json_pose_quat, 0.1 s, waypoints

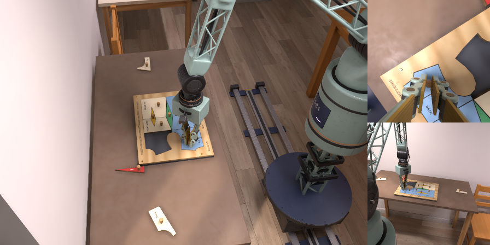R 717 52 42, 0 0 -100, 77 -64 0, 12. Camera 879 925 1123, -10 -67 -74, -99 15 0
{"arm": {"position": [0.717, 0.052, 0.042], "rotation": [0.000, 0.904, 0.427, -0.002], "gripper": 0.012}}

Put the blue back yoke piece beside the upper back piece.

{"arm": {"position": [0.717, 0.052, 0.043], "gripper": 0.022}}
